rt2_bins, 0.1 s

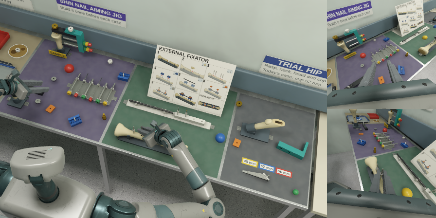R 580 -145 110, 38 66 -65, 87 -50 0, 11. L 582 355 233, 68 -36 -65, -47 -89 0, 42. Base. Camera -264 -429 1635, 54 12 -83, 30 -95 6

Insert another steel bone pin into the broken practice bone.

0 128 128 126 128 128 128 255 128 128 128 128 128 128 172 128 128 128
